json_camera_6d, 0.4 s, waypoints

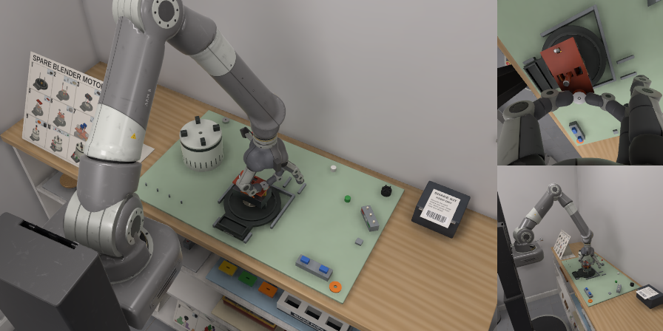R 44 58 1421, 2 68 73, 85 -40 36, 18, tips 0 -23 157, 30 102 174, 0 18 159, -30 99 174. Base. Camera 1197, -2 -68 -73
{"arm": {"position": [0.044, 0.058, 1.421], "rotation": [-0.533, -0.611, 0.585, 0.846, -0.398, 0.356], "gripper": 0.018, "thumb": [0.000, -0.023, 0.157], "index": [0.030, 0.102, 0.174], "middle": [0.000, 0.018, 0.159], "ring": [-0.030, 0.099, 0.174]}, "base": [0.000, 0.000, 0.000]}

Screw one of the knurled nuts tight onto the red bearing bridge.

{"arm": {"position": [0.044, 0.057, 1.422], "rotation": [-0.378, -0.669, 0.640, 0.926, -0.291, 0.242], "gripper": 0.003, "thumb": [0.000, -0.016, 0.154], "index": [0.030, 0.108, 0.170], "middle": [0.000, 0.006, 0.153], "ring": [-0.030, 0.096, 0.176]}, "base": [0.000, 0.000, 0.000]}
